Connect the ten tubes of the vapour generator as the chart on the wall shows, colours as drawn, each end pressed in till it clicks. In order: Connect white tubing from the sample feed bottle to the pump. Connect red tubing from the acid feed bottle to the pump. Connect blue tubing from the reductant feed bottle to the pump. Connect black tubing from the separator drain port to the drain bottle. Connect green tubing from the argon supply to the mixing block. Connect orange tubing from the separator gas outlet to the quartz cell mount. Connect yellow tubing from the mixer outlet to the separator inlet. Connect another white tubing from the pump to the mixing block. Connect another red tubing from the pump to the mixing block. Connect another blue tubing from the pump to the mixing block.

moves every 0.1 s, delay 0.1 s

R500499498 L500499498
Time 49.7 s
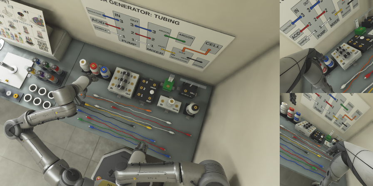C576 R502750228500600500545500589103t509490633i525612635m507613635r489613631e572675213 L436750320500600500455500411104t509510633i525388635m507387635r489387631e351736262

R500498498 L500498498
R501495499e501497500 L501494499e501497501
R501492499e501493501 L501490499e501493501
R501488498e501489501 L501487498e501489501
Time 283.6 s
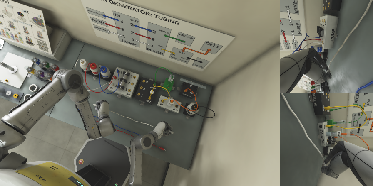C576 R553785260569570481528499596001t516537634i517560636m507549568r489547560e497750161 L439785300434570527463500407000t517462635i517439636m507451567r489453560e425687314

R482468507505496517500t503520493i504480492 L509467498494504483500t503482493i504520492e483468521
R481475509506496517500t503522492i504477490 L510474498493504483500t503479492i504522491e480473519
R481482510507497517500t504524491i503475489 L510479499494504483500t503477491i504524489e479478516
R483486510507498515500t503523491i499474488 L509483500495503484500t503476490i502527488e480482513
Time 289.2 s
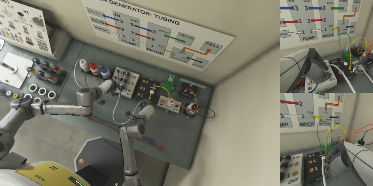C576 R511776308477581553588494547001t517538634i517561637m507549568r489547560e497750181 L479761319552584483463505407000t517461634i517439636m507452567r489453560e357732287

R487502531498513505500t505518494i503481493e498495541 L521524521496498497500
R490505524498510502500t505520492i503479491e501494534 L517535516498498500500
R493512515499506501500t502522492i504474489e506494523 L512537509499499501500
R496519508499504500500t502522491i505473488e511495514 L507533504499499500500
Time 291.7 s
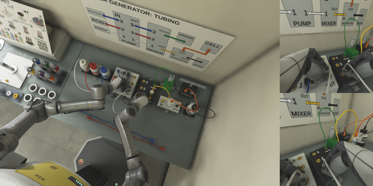C576 R507788320483583552595500531001t516536634i519559636m507549568r489547560e506745199 L488785328553583481465501406000t516462635i518439637m507452567r489453560e369737283

R500502499 L500503499
R500504499 L500503499
R500505499 L500504499t502485496i502516494
Rt502515496i502483494 L500504499t502483495i502519493
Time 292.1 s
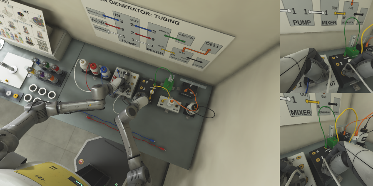C576 R507789320483583553595500531001t516537634i519559636m507549568r489547560e506745199 L488786328553582481465501406000t516462635i518439637m507452567r489453560e370737283

Rt502518494i502481492 Lt502480493i502521491
Rt502520493i503478491 Lt502478492i503523490
Rt503522492i504476490 Lt503475491i505525489
Rt503525491i505474489 Lt503473490i505527488
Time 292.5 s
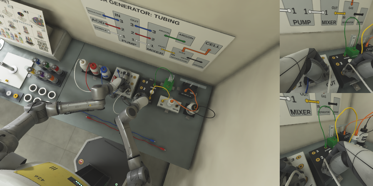C576 R507790320483583553595500531001t516537634i517559636m507549568r489547560e506745199 L488786328554582481465501406000t516462635i517440636m507452567r489453560e370737282

Rt503526491i505473488 Lt503473490
Rt503526490 Lt503473490
Rt503526490 Lt503473489
Rt503526490i505472487 Lt503473489
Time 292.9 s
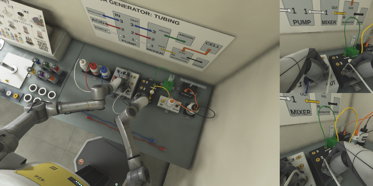C576 R507790320483583553595500531001t516537634i518559636m507549568r489547560e506745199 L488786328554582481465501406000t516462635i518440636m507452567r489453560e370737283

Rt503526490 Lt503474489
Rt503526490 Lt503474489
Rt503526490 Lt503474490
Rt503526490 Lt503474490
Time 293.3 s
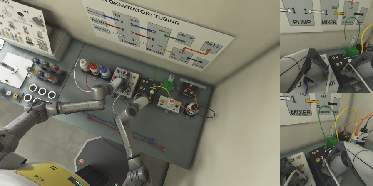C576 R507790320483583553595500531001t516537634i518558636m507549568r489547560e506745199 L488786328554582481465501406000t517461634i518440637m507452567r489453560e370737283

Rt503526490 Lt503474490
Rt503528489i505471486 Lt503472488i505530486
Rt504535484i507464480 Lt505465484i507536481
R500504499t504536484i507463480 Lt505464483i507537480
R500505499t505536483 L500504498t504464483
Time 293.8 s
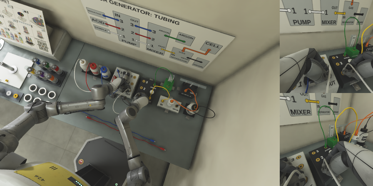C576 R507790320483583553595500531000t516537634i518558636m507549568r489547560e506745199 L488786328554582481465501406000t517461635i517440636m507452567r489453560e370737283

R500507499t505536483 L500505498t505464483
R500508500t504536483 L500507499t505464483
R500509500t504536483i507462479 L500508499499500500500t505464483
R500509499t504536484 L500509499t505464483
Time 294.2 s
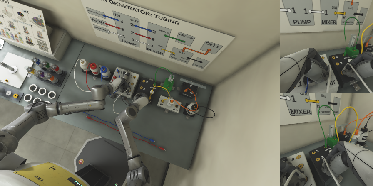C576 R507790320483583553595500531000t516538634i518559637m507549568r489547560e506745199 L488787328554582481465502406000t517461634i517440636m507452567r489453560e370738282

R500510499t504535484 L500510499t505464483
R500510500t504536483 Lt505464483
R500508500t504536483 L500510499t504464483
Rt504536483 Lt504464483
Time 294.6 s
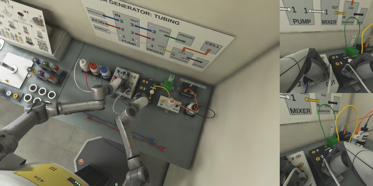C576 R507791320483583553595500531000t516538634i518559636m507549568r489547560e505745199 L488787328554582481465501406000t517461634i518440636m507452567r489453560e370738282

Rt504536483 Lt504464483
Rt504536483 Lt504464483
Rt504536483 Lt505464483
Rt504536483 Lt504464483
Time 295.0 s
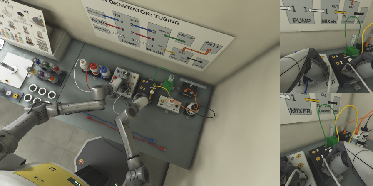C576 R507791320483583553595500531000t516538634i518559636m507549568r489547560e505745199 L488788328554582481465501406000t517461634i518440636m507452567r489453560e371738282

Rt504536483 Lt504464483
Rt504536483 Lt504464483
Rt504536483 Lt504464483
Rt504536483 Lt505464483
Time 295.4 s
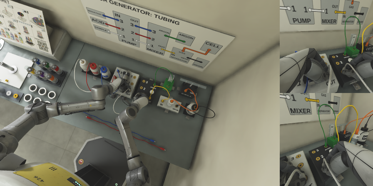C576 R507791320483583553595500531000t516538634i518559636m507549568r489547560e505745199 L488788328554582481465501406000t517461634i518440636m507452567r489453560e371738282

R500506499t504536483 L500505499t505464483
R499503499t504536483 L499502500t505464483
R499501499t504536483 L498500500t505464483
R499501499t504536483 Lt505464483
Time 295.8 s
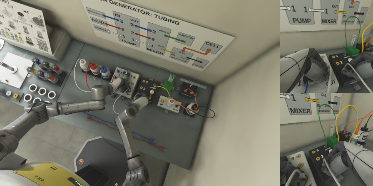C576 R507791320483583553595500531000t516538634i518559636m507549568r489547560e505745199 L488788328554582481465501406000t517461635i518440636m507452567r489453560e370738282

Rt504534485i507464481 Lt504466484i507535481m500500501
R499501499t502521492i503479490m500499504r500498504 Lt502479491i504521490m500499503r500502504
Rt500502498i500504499m500499506r500499505 Lt499499498i500500497m500503507r500501505
Rt499493500i498513499m500499510r500497508 Lt499509500i499489499m500502510r500503508
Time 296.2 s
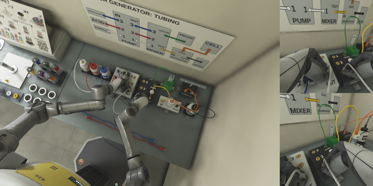C576 R507791320483583552595500531000t516538634i521560636m507548571r489545564e505745199 L488788328554582481465501406000t517462634i517439636m507452571r489455563e370738282

Rt498491500i496513498m500500507r500498507 Lt498510500i499488499m500501508r500501506
Rt498490501i496511499m500500506r500499505 Lt499510500i499488500m500499505r500501505
Rt499496500i498504500m500500502r500500503 Lt499503500i499496500r500500503
Ri500500501m500499501 Lm500500502
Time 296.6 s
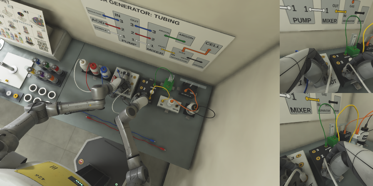C576 R506792320483583552595500531016t515528634i516573635m507548580r489544571e505745199 L488788328554582481465501406016t515472634i516427635m507453579r489456571e370738282

Rt500501500m500499501 Li500502501
Rt500501500 Lt500499500
hold
hold
hold
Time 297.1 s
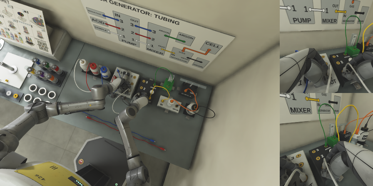C576 R506792320483583552595500531014t515529634i517572636m507547580r489544571e505745199 L488788328554582481465501406014t515471634i516428636m507453580r489456571e370738282

hold
hold
L501499498
hold
L501499499
